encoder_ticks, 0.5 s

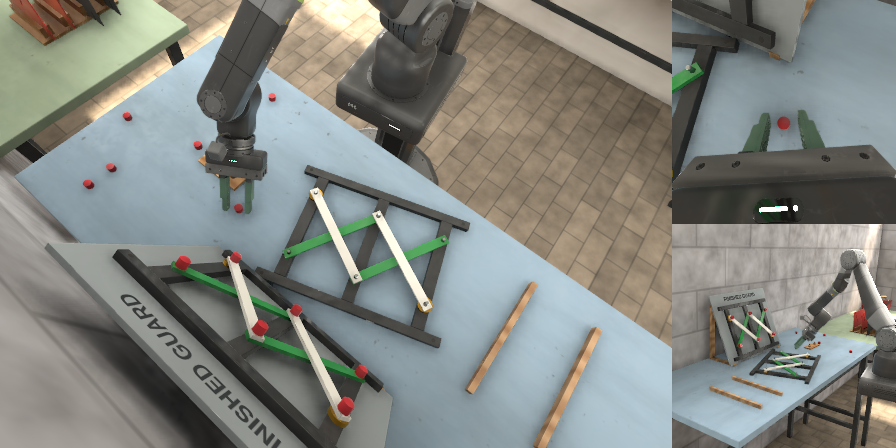R joints 19 44 92 61 28 86, 589 -117 870, 56 24 -79, 40 -92 0, 36. Torso joints 456. Camera 794 208 1564, -37 -17 -91, -52 85 5
2262,2548,3095,2744,2366,3029,36,456

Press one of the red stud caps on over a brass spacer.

2262,2551,3094,2749,2365,3023,0,456
